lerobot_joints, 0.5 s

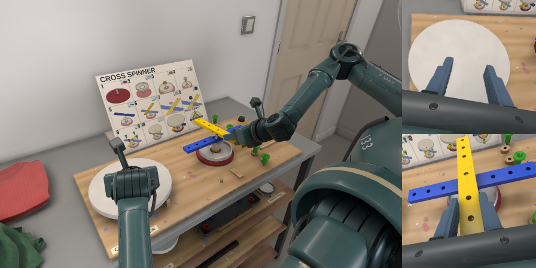R joints 108 7 -114 111 -135 81 116, 500 26 135, 82 1 -57, 1 -100 -1, 29. L joints -12 72 18 119 -107 50 5, 488 379 142, 77 -25 -59, -31 -95 0, 47. Torso joints 336. Base. Camera 3 531 588, 67 -51 -54, -59 -81 3
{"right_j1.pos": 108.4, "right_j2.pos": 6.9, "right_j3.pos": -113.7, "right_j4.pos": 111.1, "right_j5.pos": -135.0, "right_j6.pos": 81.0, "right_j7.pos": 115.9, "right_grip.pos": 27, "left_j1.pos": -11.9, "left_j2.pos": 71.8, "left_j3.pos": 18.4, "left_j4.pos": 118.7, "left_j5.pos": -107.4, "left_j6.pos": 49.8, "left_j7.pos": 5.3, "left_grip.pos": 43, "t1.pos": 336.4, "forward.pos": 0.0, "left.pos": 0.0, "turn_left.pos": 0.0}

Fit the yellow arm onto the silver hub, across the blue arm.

{"right_j1.pos": 108.1, "right_j2.pos": 6.9, "right_j3.pos": -114.0, "right_j4.pos": 111.0, "right_j5.pos": -135.4, "right_j6.pos": 81.0, "right_j7.pos": 116.0, "right_grip.pos": 0, "left_j1.pos": -11.9, "left_j2.pos": 71.8, "left_j3.pos": 18.4, "left_j4.pos": 118.7, "left_j5.pos": -107.4, "left_j6.pos": 49.8, "left_j7.pos": 5.3, "left_grip.pos": 43, "t1.pos": 336.5, "forward.pos": 0.1, "left.pos": 0.1, "turn_left.pos": 0.0}
